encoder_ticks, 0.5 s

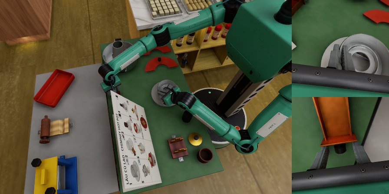R joints 72 17 -70 34 -112 84 -83, 806 -271 23, 0 -1 -100, 99 15 0, 52. L joints 33 15 -50 104 -132 58 -14, 553 -112 75, 28 -77 -57, -94 -35 0, 7. Torso joints 632. Base. Camera 842 344 970, -19 -45 -87, -91 42 -2
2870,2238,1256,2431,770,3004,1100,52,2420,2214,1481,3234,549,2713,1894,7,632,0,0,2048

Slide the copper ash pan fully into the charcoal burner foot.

2868,2239,1257,2434,769,2998,1101,12,2421,2213,1481,3232,551,2713,1894,0,632,0,0,2048
